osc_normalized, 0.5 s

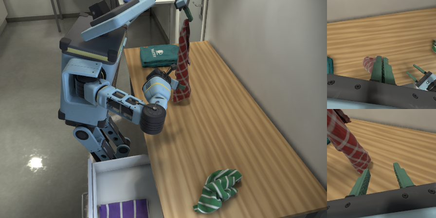R 432 14 1050, 57 56 -60, 74 -67 8, 55. L 484 241 1338, 46 -5 -89, -15 -99 -2, 3. Base. Camera 389 -1203 1893, -3 77 -64, 100 4 0

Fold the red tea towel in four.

[-0.016, 0.058, 0.022, 0.325, -0.185, 0.103, 0.06, -0.029, -0.334, 0.121, 0.214, -0.023, -0.285, 0.93, 0.000, 0.000, 0.000]
